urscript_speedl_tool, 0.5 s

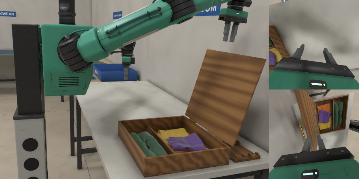R 409 42 1133, -9 100 -3, -95 -9 -30, 24. L -36 294 1480, 1 100 0, 3 0 100, 70. Base. Camera 1378, 1 24 97, 100 -4 0

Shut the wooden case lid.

speedl(in_tool([0.018, -0.097, 0.026, 0.04, 0.00, 0.00]), a=5) # right
rq_move(200) # right
speedl(in_tool([0.000, 0.000, 0.000, 0.00, 0.00, 0.00]), a=5) # left
rq_move(93) # left
set_base([0.000, 0.000, 0.000])
